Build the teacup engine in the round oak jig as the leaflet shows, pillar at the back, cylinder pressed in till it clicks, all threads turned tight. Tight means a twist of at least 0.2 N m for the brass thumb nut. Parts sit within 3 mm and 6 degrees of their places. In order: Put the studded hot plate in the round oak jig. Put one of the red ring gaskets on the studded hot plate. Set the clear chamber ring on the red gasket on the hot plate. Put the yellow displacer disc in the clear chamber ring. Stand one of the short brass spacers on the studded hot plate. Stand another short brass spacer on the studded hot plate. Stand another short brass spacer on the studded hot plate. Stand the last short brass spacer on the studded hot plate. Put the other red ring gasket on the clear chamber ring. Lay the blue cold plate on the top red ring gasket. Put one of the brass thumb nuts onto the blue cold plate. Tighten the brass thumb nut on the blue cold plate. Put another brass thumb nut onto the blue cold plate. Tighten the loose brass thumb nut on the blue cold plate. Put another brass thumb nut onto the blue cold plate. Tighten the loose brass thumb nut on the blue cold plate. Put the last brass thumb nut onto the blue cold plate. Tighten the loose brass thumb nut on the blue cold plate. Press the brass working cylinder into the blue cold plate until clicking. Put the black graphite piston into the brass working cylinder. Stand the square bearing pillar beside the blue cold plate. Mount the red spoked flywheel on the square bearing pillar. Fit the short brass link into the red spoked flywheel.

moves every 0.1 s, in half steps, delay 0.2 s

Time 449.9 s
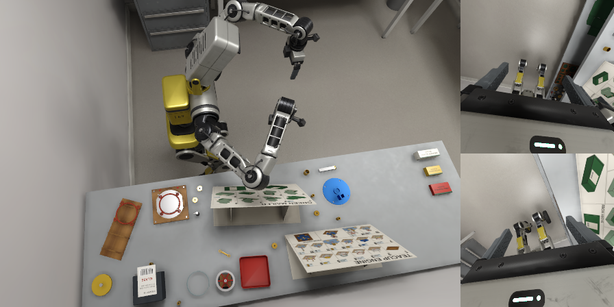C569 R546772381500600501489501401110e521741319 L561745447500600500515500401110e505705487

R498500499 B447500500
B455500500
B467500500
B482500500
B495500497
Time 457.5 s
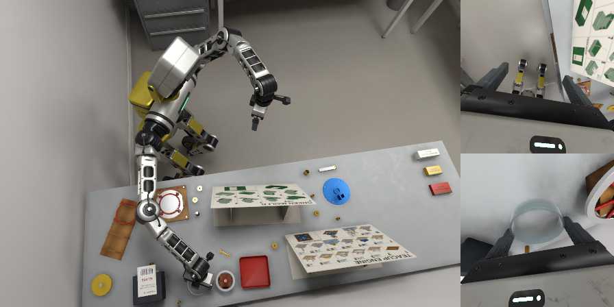C569 R468829224490594467595500469099e424759291 L532744385500600500464500407110e501705448

R495422531500520500500
R487416558500528500500
R484418582500532500500
R481422596502534501500
R481426603502536501500
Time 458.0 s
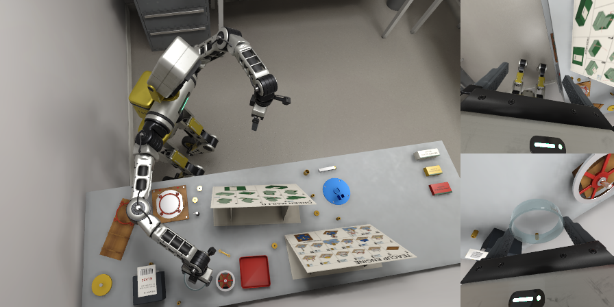C569 R466809236484594470587499451099e414754291 L532744385500600500464500407110e501705448

R481426603502536501500
R481428603502536501500
R484432602502534501500e488488503
R488450586503528502500e494470505
R494470568503522502500e494458508
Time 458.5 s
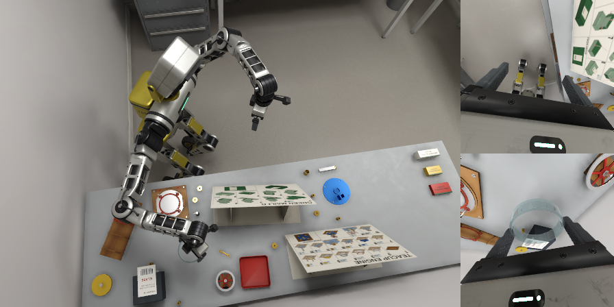C569 R461788266475594477565499424099e406753292 L532744385500600500464500407110e501705448

R496478559502518501500e497462508
R496478556502516501500e496462509
R497482578502522501500e500460510
R500484607500530500500e504460511
R503490624500534500500e514468508
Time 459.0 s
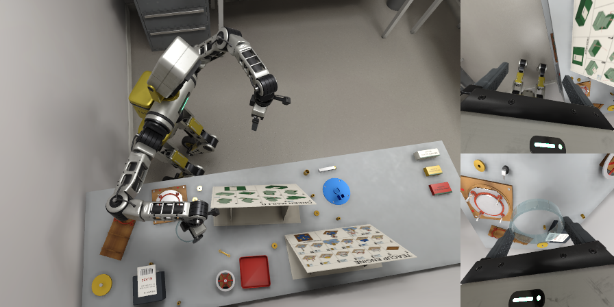C569 R460782285470594483549500413099e405742294 L532744385500600500464500407110e501705448

R505496631503536500500e526482502
R505500631504536501500e536490499
R506500629503536500500e539478504
R508500630503536500500
R508500633503536500500
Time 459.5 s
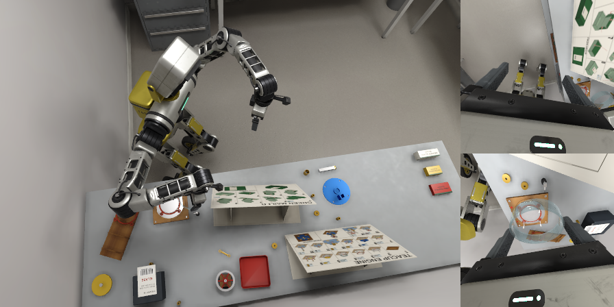C569 R461781317467594492521499402099e412735296 L532745385500600500464500407110e501705448

R508500633503534500500
R508500630503534500500
R507500632503536500500
R508500633503536500500
R510498632504536501500
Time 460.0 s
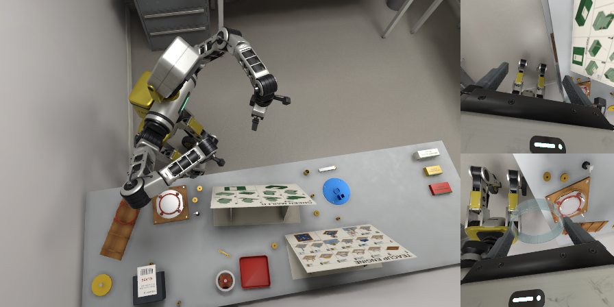C569 R463781356466594504485499401099e427721304 L532744385500600500464500407110e501705448

R510500632504536501500e571466552
R514506625503536500500e572476554
R521512610503536500500e573490546
R523522539503536500500e532516501
R525532449504534498500e472540447
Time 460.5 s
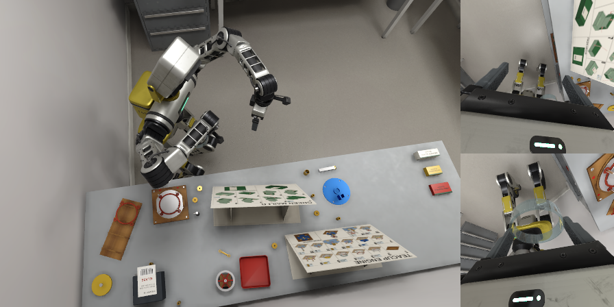C569 R466782385469594514456499410099e447712318 L532744385500600500464500407110e501705448

R523534395504534498500e434554421
R521532384501534498500e428568422
R520530395500530500500e438570436
R518528409497526500500e448558456
R514522428497520500500e460546470
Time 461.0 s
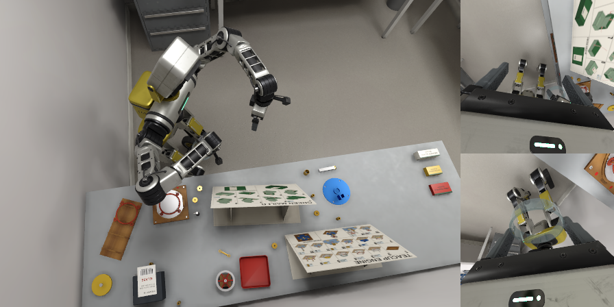C569 R472790363476593526430501429099e433727301 L532744385500600500464500407110e501705448

R512514447498516499500e469540477
R508508469e485526486
R504504488500502500500
R501500498
hold
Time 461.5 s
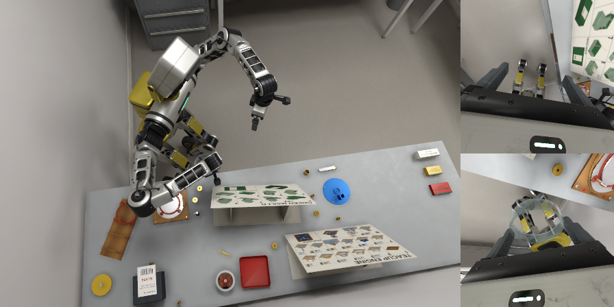C569 R474794350479594528422501438099e426736296 L532744385500600500464500407110e501705448

hold
B500500495
R500500500 B500500484
B500500470
R498500499 B500500456
R498500499 L500500497 B500500444
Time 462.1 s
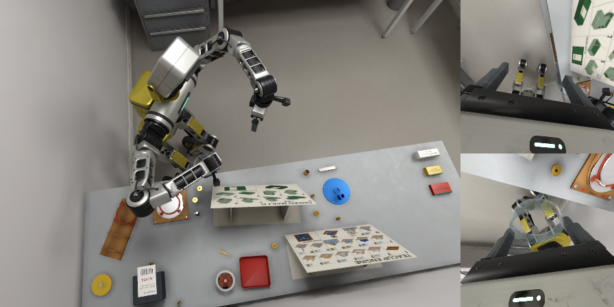C569 R471794348480594529419501442099e420736296 L531745380500600500459500409110e503705445

R498500499 B500500436
L498500499 B500500431
B500500428
R500500500499502502500 B500500429
B500500433
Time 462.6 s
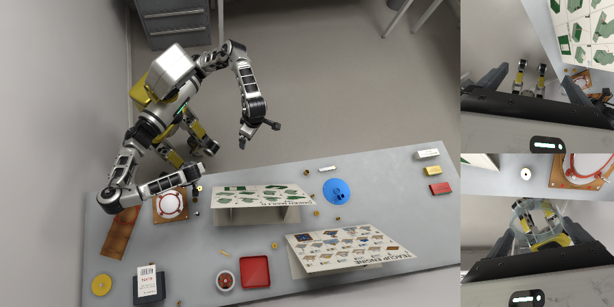C569 R454794340487594532408501460099e389736301 L519745358500600500441500420110e506705425

R500500500500500500500 L500500500 B500500441
B500500451
B500500462
L502500501 B500500476
R502498501 B500500490
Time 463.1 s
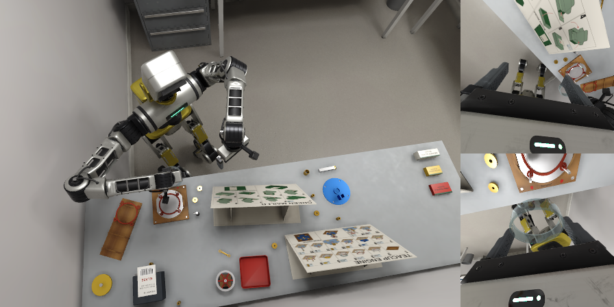C569 R434794336495594534401501483099e365736312 L502744339500600500424500435110e505705408

L503500502
R503500500
hold
hold
hold
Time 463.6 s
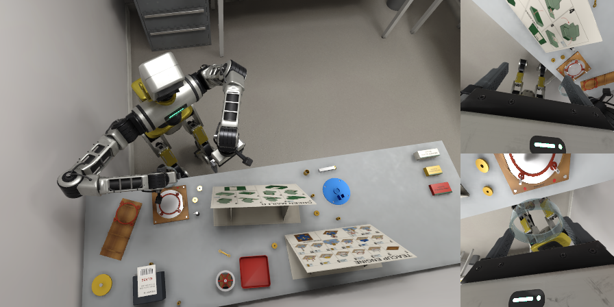C569 R432794336495594535401500486099e363736313 L500745337500600500422500437110e505705407

R498508476
R497518448
R494528424
R491534411
R491544421497498500500
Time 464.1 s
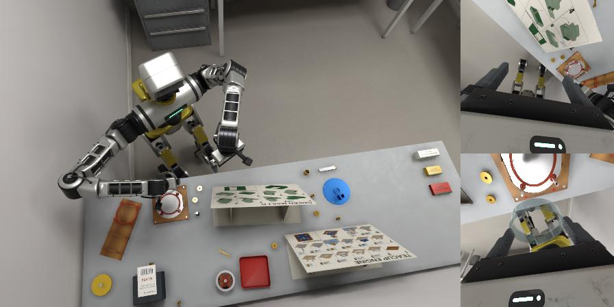C569 R431799323495594535401501486099e362739312 L500744337500600500422500437110e505705407

R496552442e510532487
R498550469e507526490
R498540489
R501520498
R500506500
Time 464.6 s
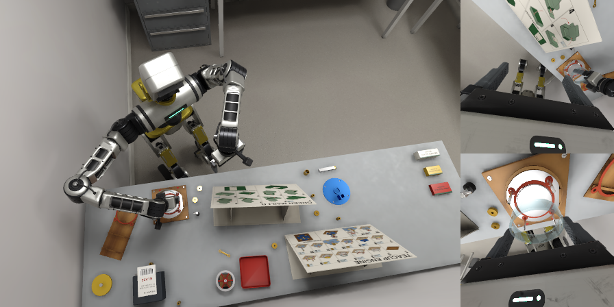C569 R430810312495594534401500485099e364745309 L500745337500600500422500437110e505705407

hold
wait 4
R500502500
R500506500502500501500
R499508502
R499510502
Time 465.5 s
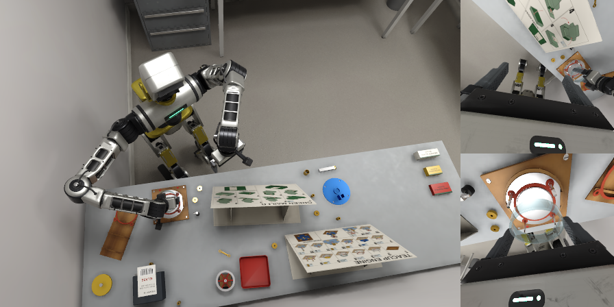C569 R430811312495594534401500485099e364746309 L500744337500600500422500437110e505705407

R500512500
R500512500
R500510500
R500510500
R500510500
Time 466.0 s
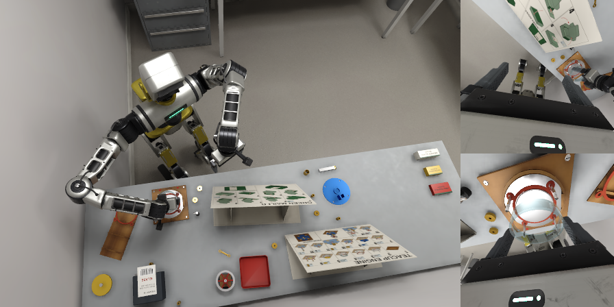C569 R430814313494594535401500485099e364747309 L500744337500600500422500437110e505705407

R500510500
R500510500
R500512500
R500512500
R500510500
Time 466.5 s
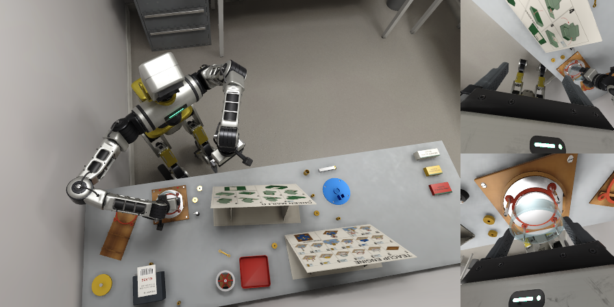C569 R430817313494594534401500485099e365748308 L500744337500600500422500437110e505705407

R500510500
R500510500
R500510500
R500512500e500516497
R500512500
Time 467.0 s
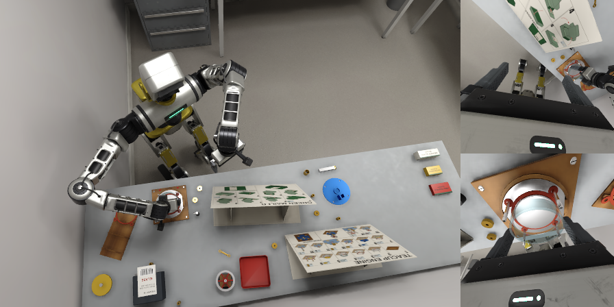C569 R430820313495594535401500485099e365749308 L500744337500600500422500437110e505705407

R500510500
R500510500
R500510500
R500510500
R500510500
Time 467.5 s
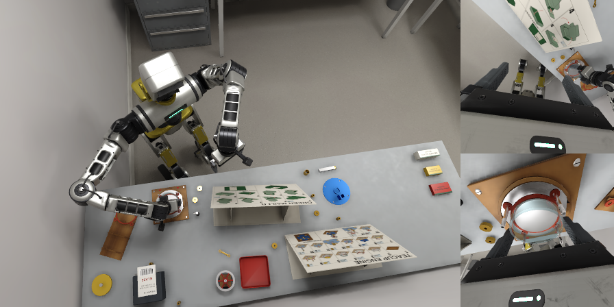C569 R430823313494594535401500485099e365751308 L500745337500600500422500437110e505705407

R500508500
hold
R500502500
hold
hold
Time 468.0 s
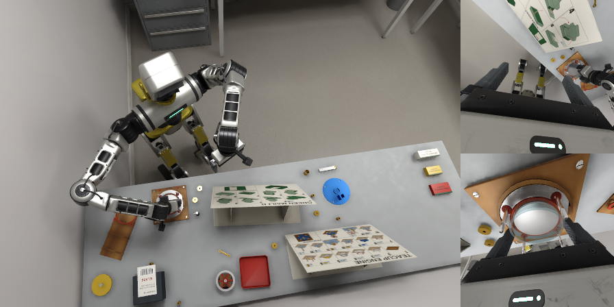C569 R430825313495594534401500485099e366752307 L500744337500600500422500437110e505705407

R500502500503500500510
R500502500503500500508
R500502500500500500500
hold
R500486500
R500462500
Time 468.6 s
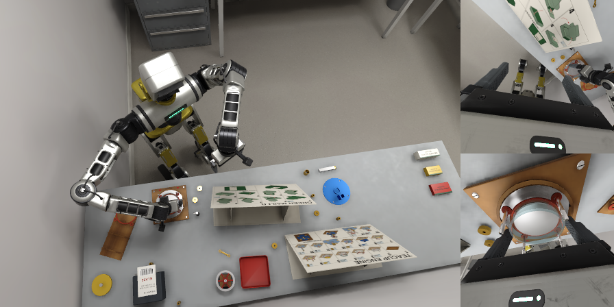C569 R430825313495594535401500485107e366752307 L500744337500600500422500437110e505705407

R498438496497502500500
R493418490494506501500
R475430467490510503460
R451464431485516504460e461494519
R434492408481520506460e457504521
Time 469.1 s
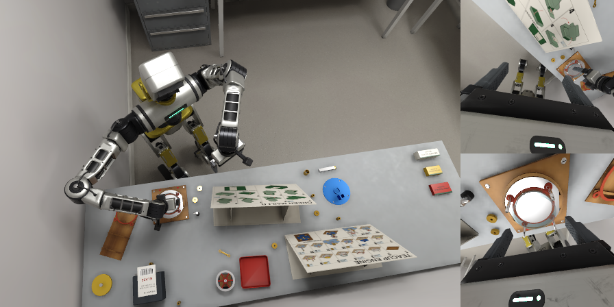C569 R426808307496596529400498491073e361748310 L500744337500600500422500437110e505705407

R427506404481520506463e461512519
R427510404479518505500
R428510402479520505500
R428510402479520505500
R425510402478520506500
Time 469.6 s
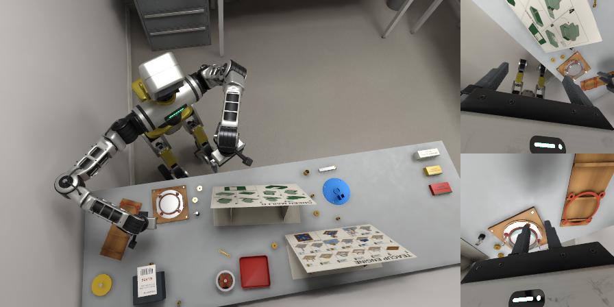C569 R409809283496599514401495509030e350751315 L500744337500600500422500437110e505705407

R425510402478518506500
R427510401479518505500e500498500
R427510401479520505500e506498495
R427508401478520506500e509510492
R427510401478520506500e517510488
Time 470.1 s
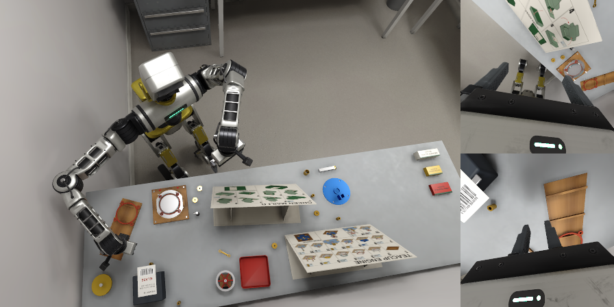C569 R386812254492600495405494530030e348753316 L500744337500600500422500437110e505705407

R427512401478520506500e526498485
R428508402478518506500
R430506406479518505500
R441520419479516505500
R457540441482514504500
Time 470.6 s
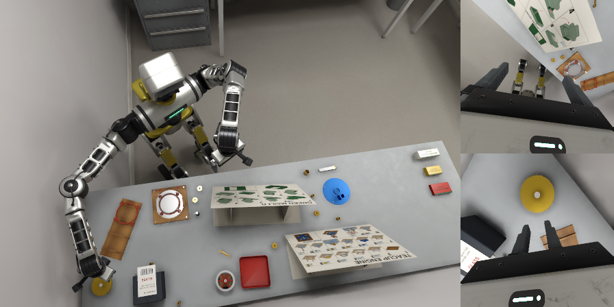C569 R368814231486597480412497547030e357754311 L500744337500600500422500437110e505705407

R475548464488510503500
R490544483493506502500
R500530493496502502500
R501514498
hold
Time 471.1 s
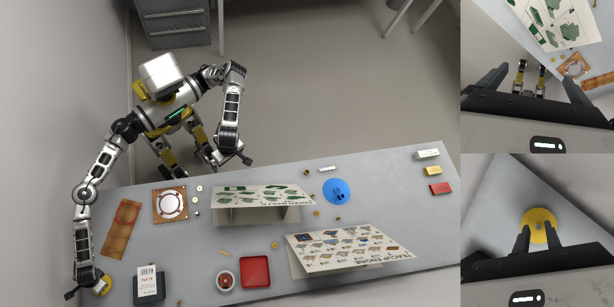C569 R362824222482594473416499554030e363760308 L500744337500600500422500437110e505705407

hold
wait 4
R500510500497500500500
R500518503
R500522503
R500518500
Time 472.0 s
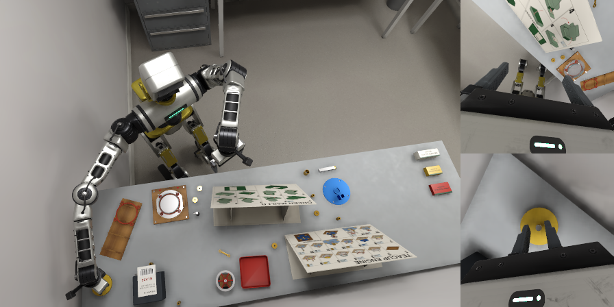C569 R362826222481594471416500554030e362760308 L500744337500600500422500437110e505705407

R500510500
hold
hold
R500500500500500500470
hold
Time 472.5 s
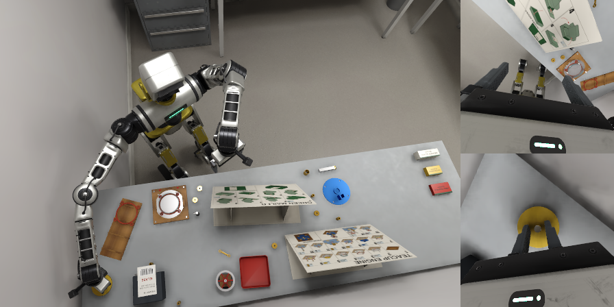C569 R362829222481594471416500554030e362761308 L500744337500600500422500437110e505705407

hold
hold
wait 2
R500482500500498500500
R502462501503492502500
R504456505508480506500
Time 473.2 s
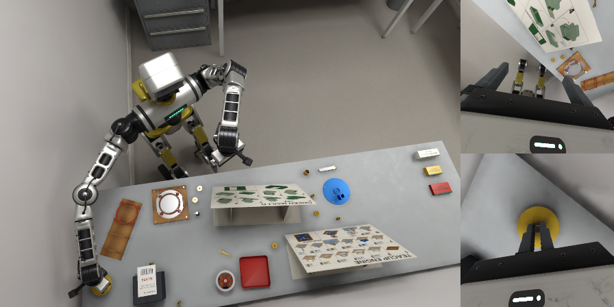C569 R362829222481594471416500554013e362761308 L500744337500600500422500437110e505705407

R509460512511468508500
R517462525517456510500e488476506
R527464537520446513500e480472513
R537470547522440511500
R541476555522438511500
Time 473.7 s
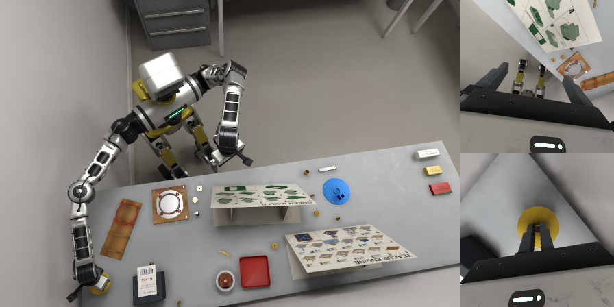C569 R365817226482595476404489527013e358755310 L500744337500600500422500437110e505705407

R542480558523436509500
R544480558523436509500
R546480559524436508500
R544480558522434507500
R544480558522434504500
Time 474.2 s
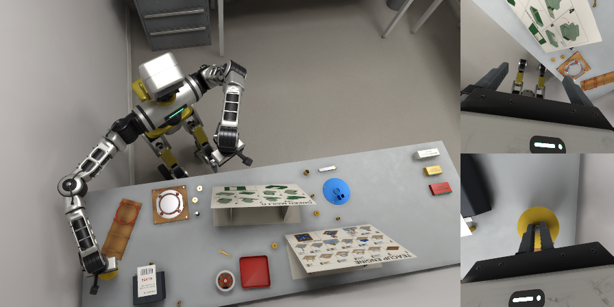C569 R376811241484598486409480464013e352753314 L500744337500600500422500437110e505705407

R544482558522434504500e494492505
R546484559522434501500e499488502
R546488559522434501500
R545490561521434498500
R546490559521434495500
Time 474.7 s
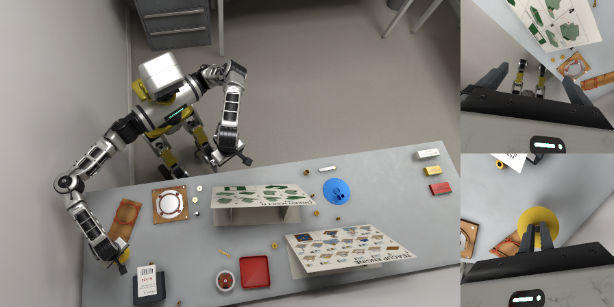C569 R390806259486599497455492411013e350751315 L500745337500600500422500437110e505705407

R546492559521436495500
R548496560521436495500
R548498560519434494500
R545498561519434491500
R545496561518434489500e507490498
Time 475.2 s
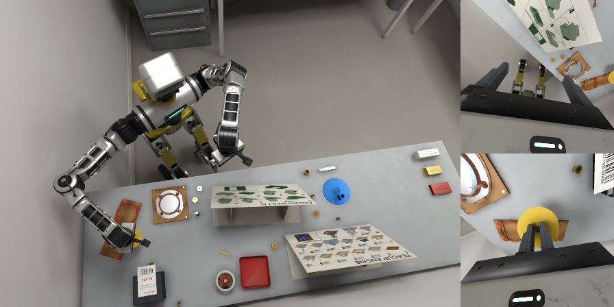C569 R401804274488599508510509401013e351751314 L500744337500600500422500437110e505705407

R546496559518434489500
R546496559518436486500
R545498561519436484500
R546498559518434483500
R546496559516436482500
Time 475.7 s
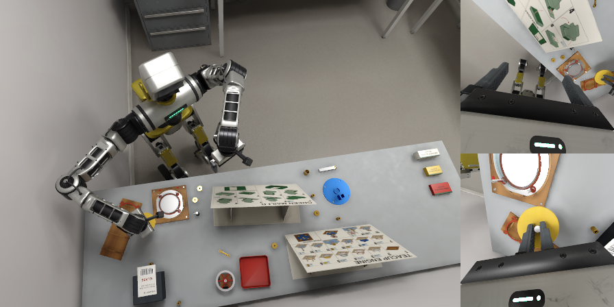C569 R414803291491598518568519429013e355750313 L500745337500600500422500437110e505705407

R546496559516438482500e523494489
R543498557516440482500e526492489
R536508549513446482500e522496491
R530516540510452483500
R523524527511460486500
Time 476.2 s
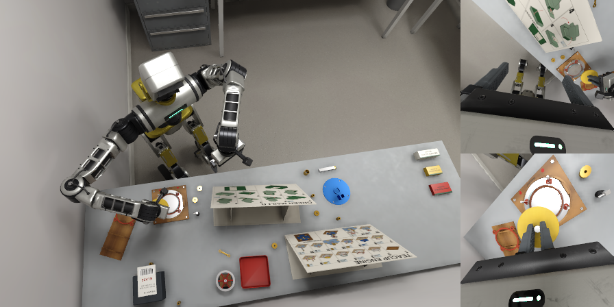C569 R427803308494596529599510488013e361748310 L500745337500600500422500437110e505705407

R514528515510470487500
R505528506504480491500
R502522504502486494500
R500512503
R500504500
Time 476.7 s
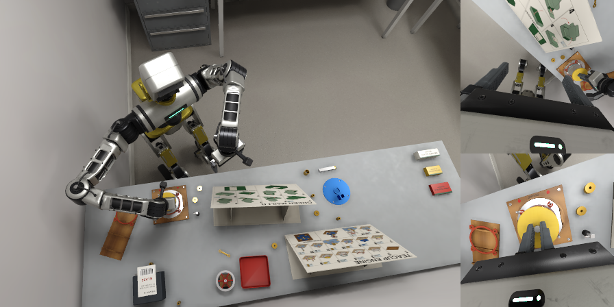C569 R430809312495594533599501514013e363751308 L500744337500600500422500437110e505705407

R498500499500500500500
hold
R500500500
hold
hold
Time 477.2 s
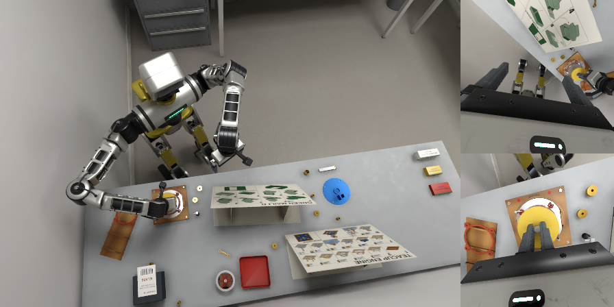C569 R430810312495594534599500516013e363752309 L500744337500600500422500437110e505705407

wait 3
R499502502502500501500
R497504500
R497504500
R500506500
R500508500
R500510500
R500510500501500498500
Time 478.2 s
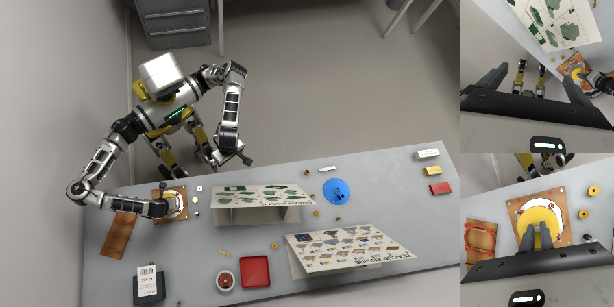C569 R430812313494594534599500516013e363752308 L500744337500600500422500437110e505705407

R500510500
R500510500
R500512500
R500512500
R500510500
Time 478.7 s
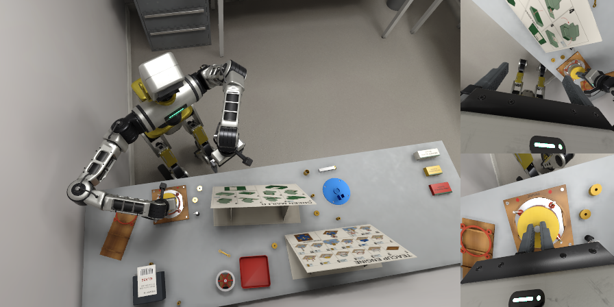C569 R430815313495594535599499516013e363753308 L500744337500600500422500437110e505705407

R500510500
R500510500
R500510500
R500510500
R502510501
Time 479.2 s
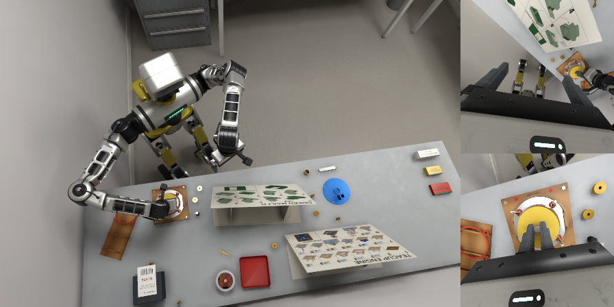C569 R430818313495594535599499516013e363754308 L500744337500600500422500437110e505705407

R500510500
R500510500
R500510500
R500510500
R500512500e500496500
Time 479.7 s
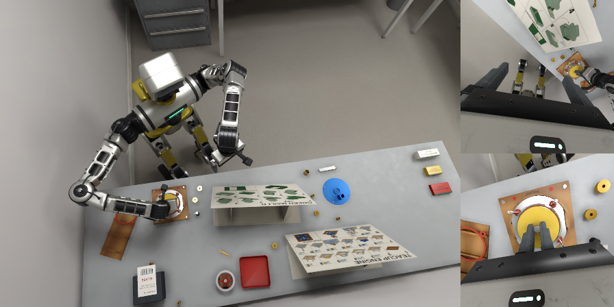C569 R430820313495594535599499516013e363755308 L500744337500600500422500437110e505705407

R500512500
R500510500
R500510500
R500508500
hold
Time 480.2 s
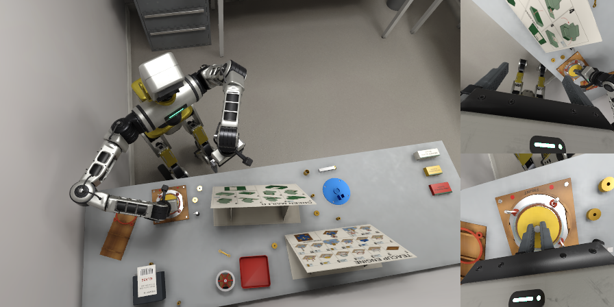C569 R430823313495594535599499516013e364755308 L500744337500600500422500437110e505705407

hold
R500502500500500500510
hold
hold
hold
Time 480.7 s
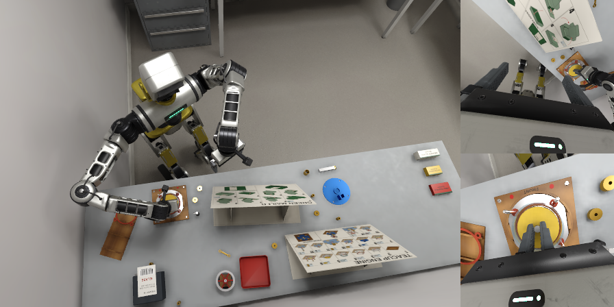C569 R430824313495594534599500516023e364755307 L500745337500600500422500437110e505705407

R500496500
R500476500
R500450500
R500424500
R502408501500500500508
R500410500e498468506
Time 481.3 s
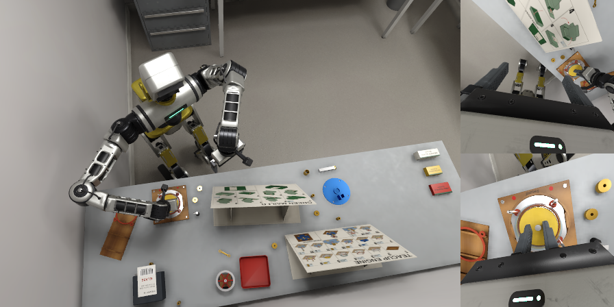C569 R430816313495594534599500516023e363753308 L500744337500600500422500437110e505705407

R500422500
R500440500
R500460500
R500480500
hold
